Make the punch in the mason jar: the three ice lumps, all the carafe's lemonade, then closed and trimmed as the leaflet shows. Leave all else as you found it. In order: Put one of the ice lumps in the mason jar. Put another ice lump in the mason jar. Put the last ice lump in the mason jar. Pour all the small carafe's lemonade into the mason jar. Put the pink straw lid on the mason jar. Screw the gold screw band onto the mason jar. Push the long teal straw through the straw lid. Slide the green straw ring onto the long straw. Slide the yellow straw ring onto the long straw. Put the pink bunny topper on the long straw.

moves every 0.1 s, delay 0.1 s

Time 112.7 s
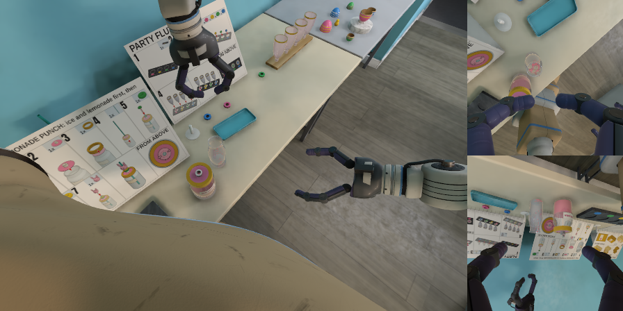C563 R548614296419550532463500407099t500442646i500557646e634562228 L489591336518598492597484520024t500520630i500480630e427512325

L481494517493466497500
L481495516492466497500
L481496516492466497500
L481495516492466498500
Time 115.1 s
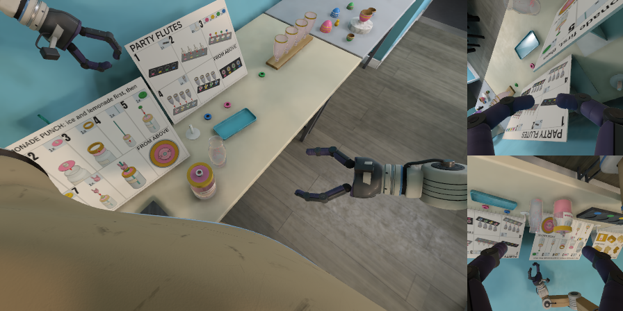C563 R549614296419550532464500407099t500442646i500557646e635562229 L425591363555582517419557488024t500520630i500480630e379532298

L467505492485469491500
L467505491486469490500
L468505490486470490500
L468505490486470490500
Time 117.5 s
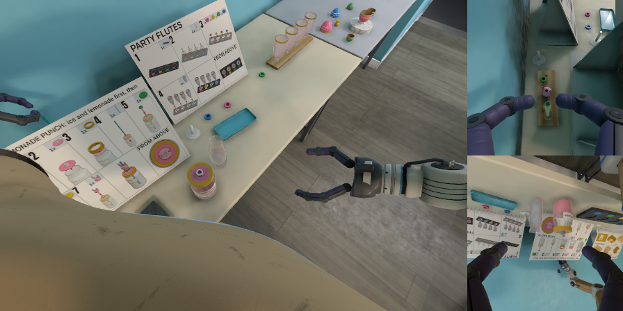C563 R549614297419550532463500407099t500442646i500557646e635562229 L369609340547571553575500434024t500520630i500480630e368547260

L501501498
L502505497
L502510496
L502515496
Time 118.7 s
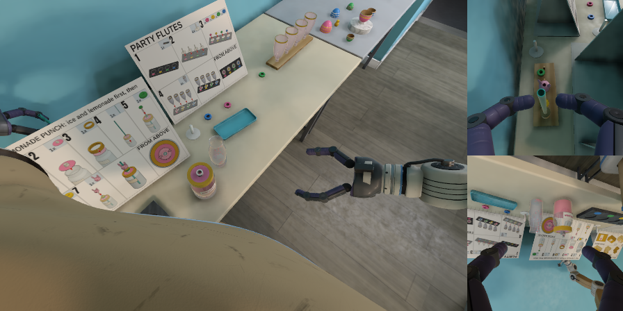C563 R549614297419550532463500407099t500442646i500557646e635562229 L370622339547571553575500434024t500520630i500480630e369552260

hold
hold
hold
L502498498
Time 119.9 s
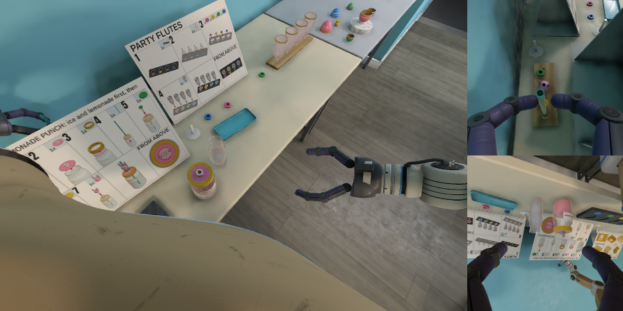C563 R549614297419550532463500407099t500442646i500557646e635562229 L370622338547571553575500434014t500515630i500485630e369552260

Lt500498500i500505500
Lt500497500i500505500
Lt500496500i500505500
Lt500499500i500502500
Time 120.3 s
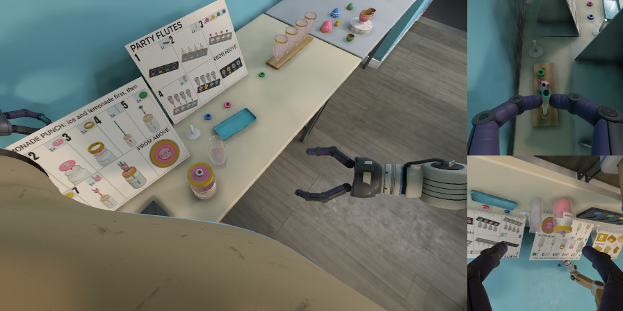C563 R549614297419550532463500407099t500442646i500557646e635562229 L370622338547571553575500434006t500512630i500490631e369552260

Lt500500499i500503498
Lt500498497i500506496
hold
Lt500496498i500506497
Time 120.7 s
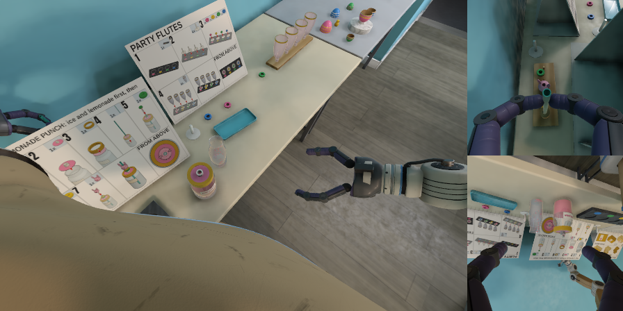C563 R549614297419550532463500407099t500442646i500557646e635562229 L370622338547571553575500434004t500512630i500491630e369552260

hold
hold
L501495499
L500491499e501501500
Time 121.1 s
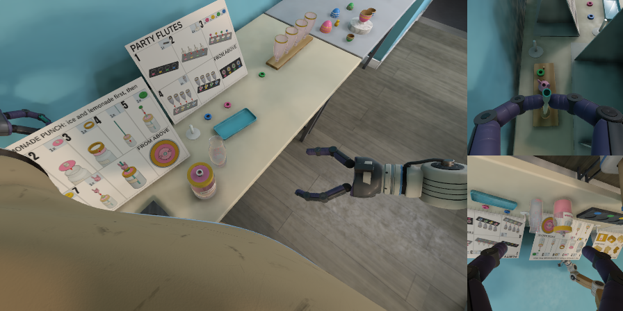C563 R549614297419550532463500407099t500442646i500557646e635562229 L370622338547571553575500434004t500512630i500491630e369552260

L500484498
L501477498
L501470498501500501500
L501465499
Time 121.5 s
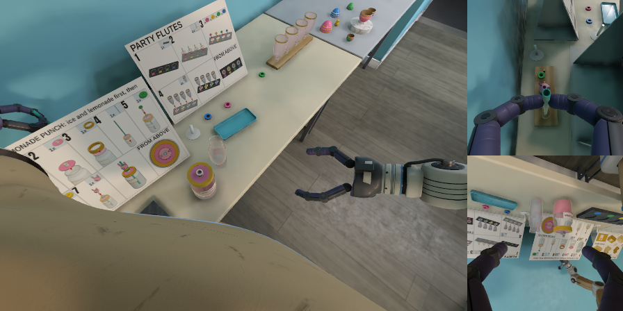C563 R549614297419550532463500407099t500442646i500557646e635562229 L370615338547571553575500434004t500511630i500491630e369551258

L501459499502500502500e497484491
L501452499504501503500e498479487
L502446498506501505500e498479483
L502442498507500506500e499476481
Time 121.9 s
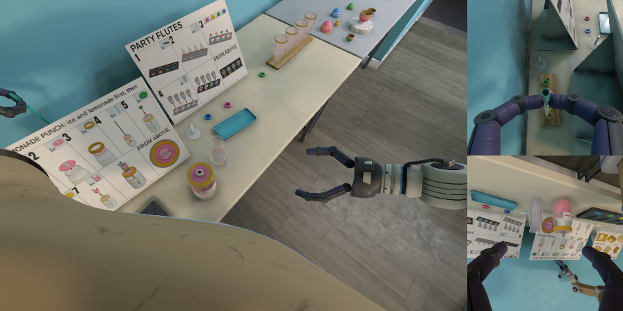C563 R549614297419550532464500407099t500442646i500557646e635562229 L370597338544571556575506434003t500511630i500492630e368545253

L501438498508500506500e499474482
L503438498508501506500e501473485
L508441497508502505500e502478487
L514446495507504504500e503477487
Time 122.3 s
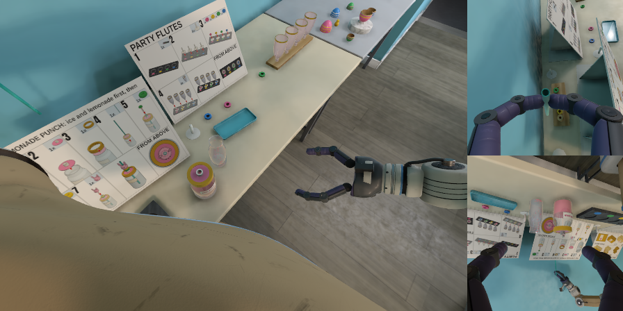C563 R549614297419550532464500407099t500442646i500557646e635562229 L370572338537568563573520435003t500511630i500492630e368534246

L525456492505508502500e503481491
L536464490503512501500
L546473487501515499500e502488496
L551480485500517498500e502490497
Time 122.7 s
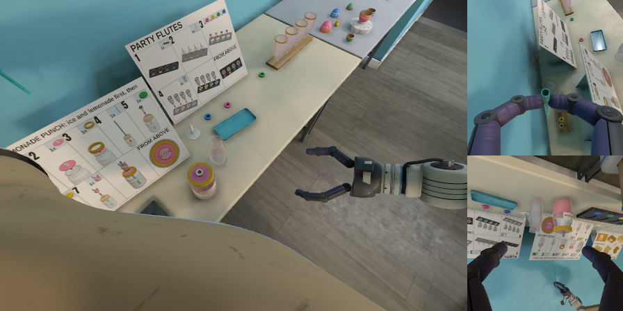C563 R549614297419550532464500407099t500442646i500557646e635563229 L382556335543566562564527428003t500511630i500492630e369527242

L554486483499520498500e500494502
L556491482499523498500
L557497481498524499500
L555503480498525500500
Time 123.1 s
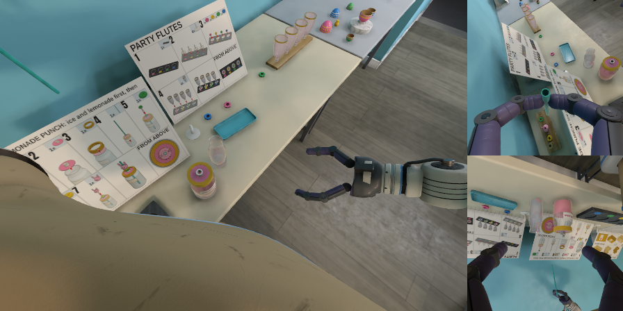C563 R549614297419550532463500407099t500442646i500557646e635562229 L405551328559566546541524412003t500511630i500492630e369523243

L554509479498526500500
L553513478497526500500
L553517478497526501500
L553520478497526501500
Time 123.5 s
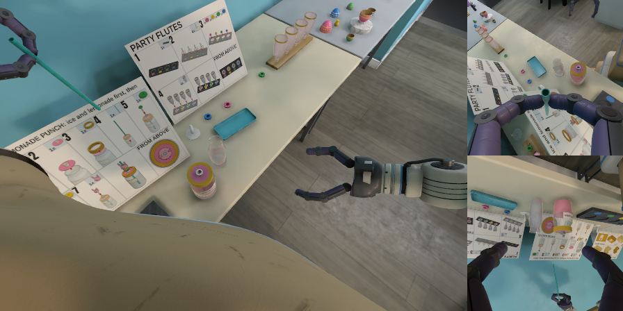C563 R549614297419550532463500407099t500442646i500557646e635562229 L428556319570569519506521402003t500511630i500492630e368525251

L552522477496526501500
L552524478495526502500
L552524479496526502500
L553524479496527502500
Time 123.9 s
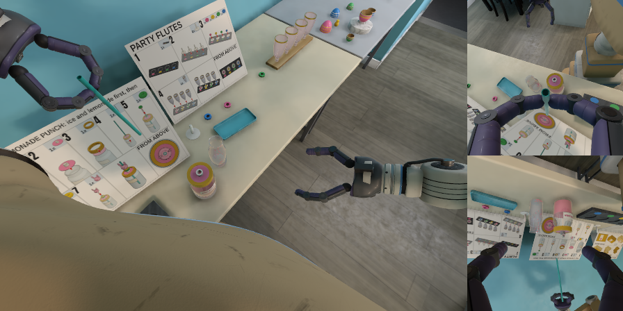C563 R549614297419550532463500407099t500442646i500557646e635562229 L449566310569572489470515406003t500511630i500492630e368527268

L553523479495527502500
L553523480495528503500e547524584
L550522482495526503500
L546521484495525503500e563513562
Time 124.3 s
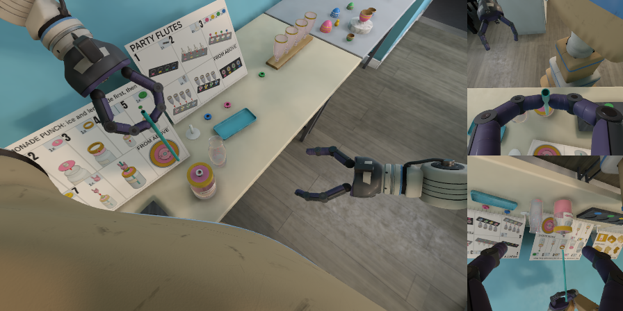C563 R549614296420550532463500407099t500442646i500557646e635562229 L471576301555572458434507425003t500511630i500492630e381535301

L535520487496520503500e554505543
L523516491498513502500e538501527
L512512495500507501500e521498512
L504508498e509499505
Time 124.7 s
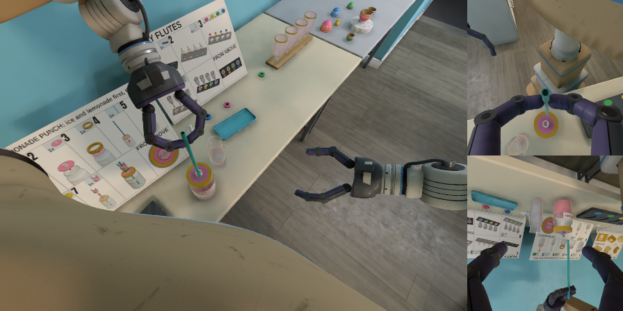C563 R548614296419550532463500407099t500442646i500557646e634562228 L484584296539571441417500444003t500511630i500492630e402539320

Le502499502
hold
hold
hold
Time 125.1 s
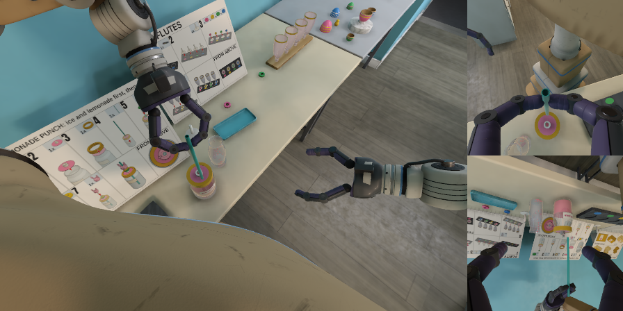C563 R548614296419550532463500407099t500442646i500557646e634562229 L484586296539571441416500445003t500511630i500492630e404538321

L499499500
L498500502e500497500
L497501504e500496500
L496502506e499493501
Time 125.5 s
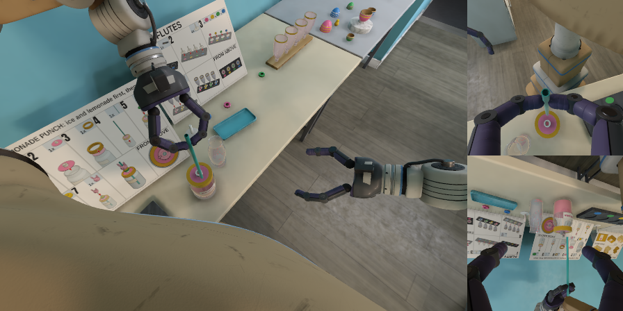C563 R548614296419550532463500407099t500442646i500557646e634562229 L484587297539571441417500445003t500511630i500492630e404538321

L494503507
L494503508
L495503507500500500500
L497503505
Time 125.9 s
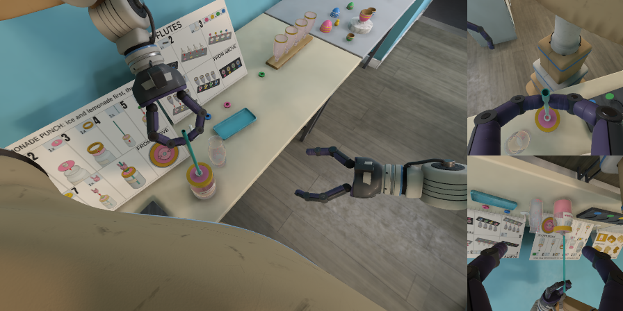C563 R548614296419550532463500407099t500442646i500557646e634562229 L482588301539571441417500445003t500511630i500492630e403536321

L498503502e501496501
L499503500e501495501
L499503499
L499504499
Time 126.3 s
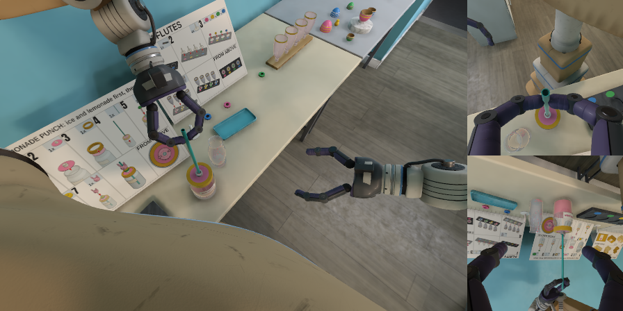C563 R548614296419550532463500407099t500442646i500557646e634562229 L481590302539571441417500445003t500511630i500492630e403535320

L500504499
hold
L500500498
hold
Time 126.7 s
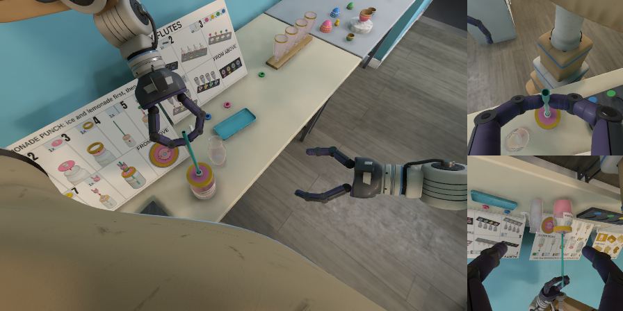C563 R548614296419550532463500407099t500442646i500557646e634562229 L481592302539571441417500445003t500511630i500492630e403536320

hold
L500499499
hold
L500500499
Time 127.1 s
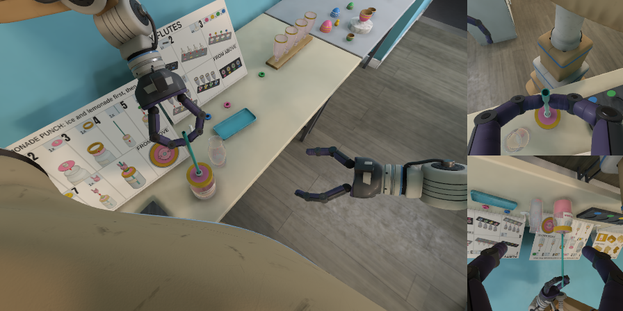C563 R548614296419550532463500407099t500442646i500557646e634562229 L481592302539571441417500445003t500511630i500492630e403536320

L500503499
L499507499
L499512499
L499517499
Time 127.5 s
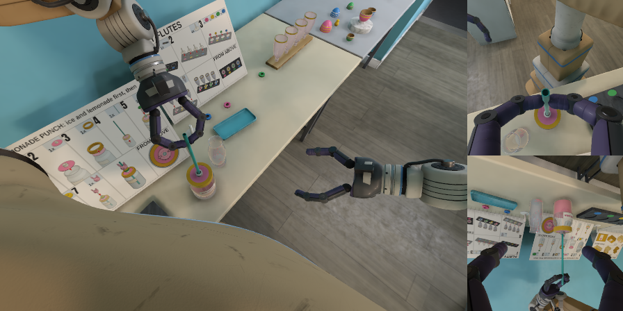C563 R548614296419550532463500407099t500442646i500557646e634562229 L481594302539571441416500445003t500511630i500492630e403537321

L499521499499500500500
L500523499
L500525500
L500526499
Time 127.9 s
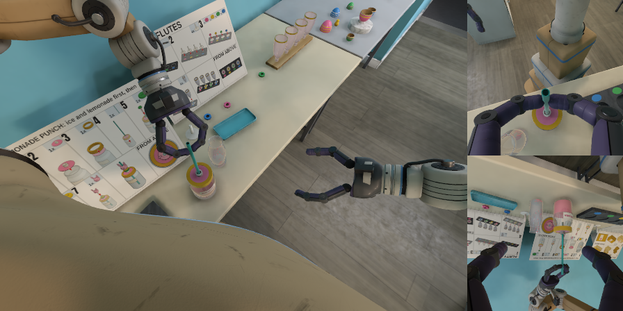C563 R548614296419550532463500407099t500442646i500557646e634562229 L481604302539570440416499445003t500511630i500492630e404541321

L500525499500499500500
L500522499
L499518499500500500500
L499513499
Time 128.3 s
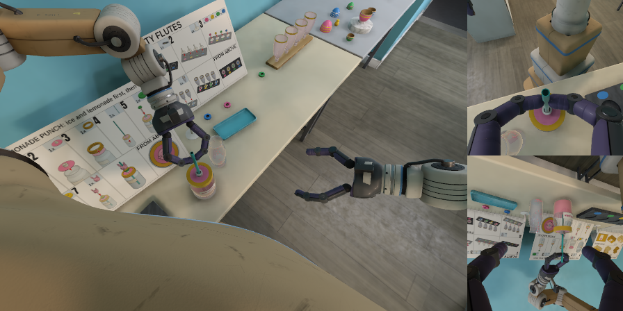C563 R548614296419550532463500407099t500442646i500557646e634562229 L481614302539570440417499445003t500511630i500492630e406546321

L500509499
L500507499
L500505499
hold
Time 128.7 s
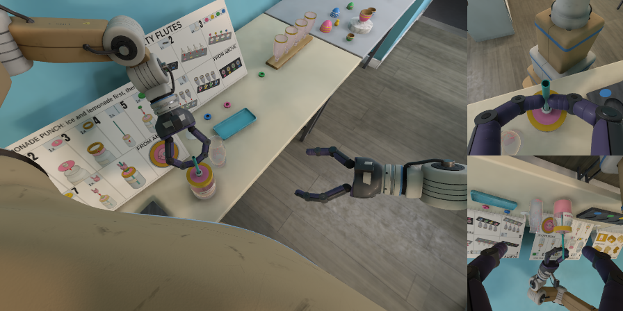C563 R548614296419550532463500407099t500442646i500557646e634562229 L481619302539570440417499445003t500511629i500492630e407549321

hold
hold
L500497499
L500496499t500497499i500506496
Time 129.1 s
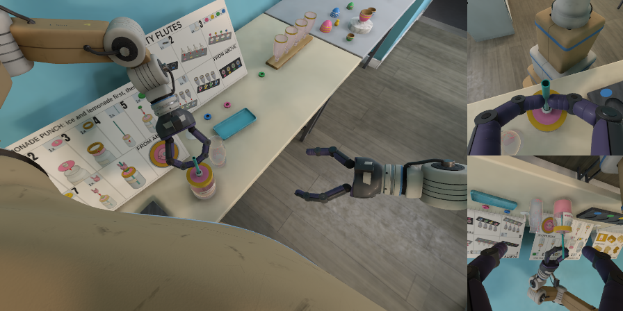C563 R548614296419550532463500407099t500442646i500557646e634562229 L481619302539570440417499445003t500511629i500492630e407549321

L500495499499500500500
L501496499499500501500
L501498500499500502500
L501500500498500502500
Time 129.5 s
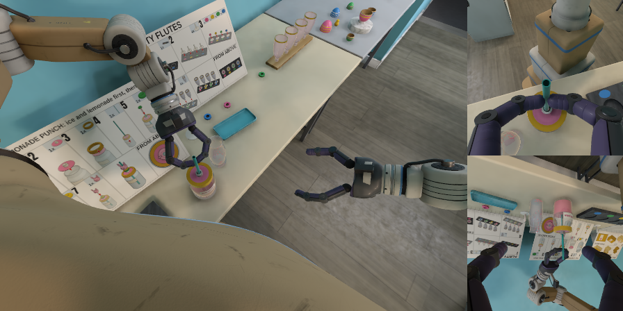C563 R548614296419550532463500407099t500442646i500557646e634562229 L481618303538569439417498445002t500511630i500492630e408548322

L500503499t500498499i500504498
L500505499i500503499
L499505499
L499503499e503498502
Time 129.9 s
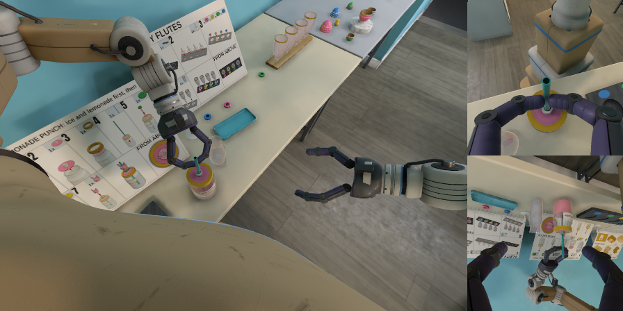C563 R548614296419550532463500407099t500442646i500557646e634562229 L481620303537569438417496445002t500511630i500492630e409549322

L500501498
hold
hold
L499499499
